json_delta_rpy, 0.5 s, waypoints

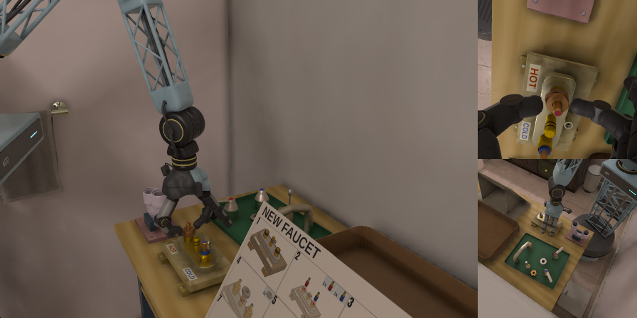R 581 -66 882, 0 0 -100, 86 51 0, 35, tips 0 -30 158, 30 99 174, 0 28 160, -30 104 173. Camera 597 -1047 1453, 11 93 -36, 99 -12 -1

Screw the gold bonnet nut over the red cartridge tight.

{"arm": {"position": {"x": 0.7, "y": 0.0, "z": 0.3}, "rotation": {"roll": 0.1, "pitch": -0.1, "yaw": 55.1}, "grip": 0.24, "thumb": {"thumb_x": 0.0, "thumb_y": -1.2, "thumb_z": 0.1}, "index": {"index_x": 0.0, "index_y": 24.1, "index_z": -15.7}, "middle": {"middle_x": 0.0, "middle_y": 1.8, "middle_z": -0.8}, "ring": {"ring_x": 0.0, "ring_y": 18.5, "ring_z": -13.4}}}
